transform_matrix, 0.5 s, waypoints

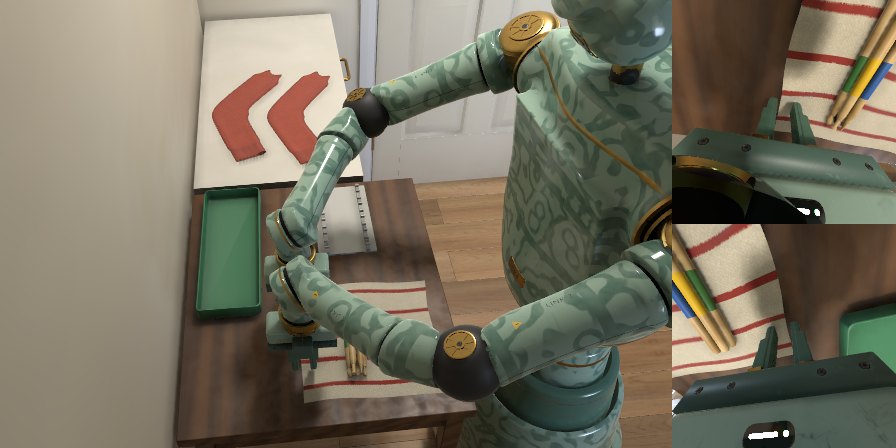R 522 -98 23, -1 0 -100, 99 -17 -1, 20. L 539 29 32, 0 -1 -100, -99 15 -1, 20. Base. Camera 617 651 1006, -15 -68 -71, -97 23 -1
right matrix: 0.169 0.986 -0.012 0.522 0.986 -0.169 0.003 -0.098 0.001 -0.013 -1.000 0.023; gripper: 0.020
left matrix: -0.154 -0.988 0.004 0.539 -0.988 0.154 -0.014 0.029 0.014 -0.006 -1.000 0.032; gripper: 0.020
base: 0.000 0.000 0.000

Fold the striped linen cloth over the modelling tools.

right matrix: 0.168 0.986 -0.009 0.521 0.986 -0.168 0.003 -0.097 0.002 -0.009 -1.000 0.008
left matrix: -0.153 -0.988 0.011 0.538 -0.988 0.153 -0.017 0.029 0.015 -0.013 -1.000 0.018
